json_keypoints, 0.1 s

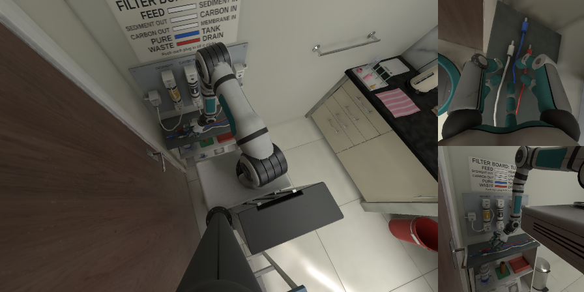R 513 219 77, 18 61 -77, 83 -52 -21, 41, tips 0 -28 147, 27 -9 146, 17 23 147, -17 23 146, -27 -9 147. Base. Camera -4 170 1013, 34 -12 -93, -31 -95 0
{"arm": {"points": [491.2, 146.2, 169.6, 487.6, 235.0, 83.3, 538.1, 203.3, 70.2], "thumb": [0.0, -28.3, 146.5], "index": [27.4, -9.1, 146.4], "middle": [16.7, 23.2, 146.9], "ring": [-16.9, 23.1, 146.4], "little": [-26.9, -8.9, 146.8]}, "base": [0.0, 0.0, 0.000]}

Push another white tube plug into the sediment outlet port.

{"arm": {"points": [492.9, 150.6, 157.6, 482.7, 238.3, 70.7, 536.4, 210.9, 58.5], "thumb": [0.0, -28.4, 146.5], "index": [27.5, -9.2, 146.4], "middle": [16.6, 23.2, 146.9], "ring": [-17.1, 23.0, 146.0], "little": [-26.8, -8.9, 146.9]}}
